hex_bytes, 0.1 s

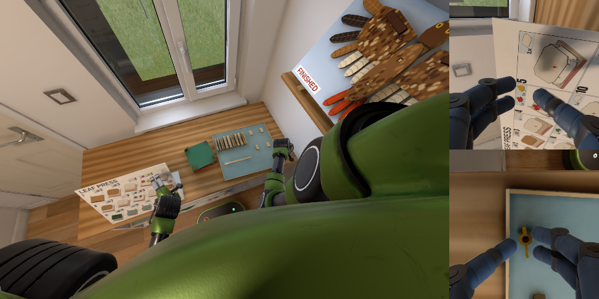R 370 934 392, 0 100 0, -91 0 -41, 16, tips 0 -17 145, 12 16 146, -12 16 146. L -327 720 177, -60 37 71, 13 92 -37, 18, tips 0 18 146, 12 -17 146, -12 -17 147. Base. Head -20 64. Camera 1771, 0 90 43, 100 0 0

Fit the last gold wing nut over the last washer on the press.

8027F6811800800800E2F8007B6816800834817800833817800800800800800800DC0800800800800800800800800800800800800800800
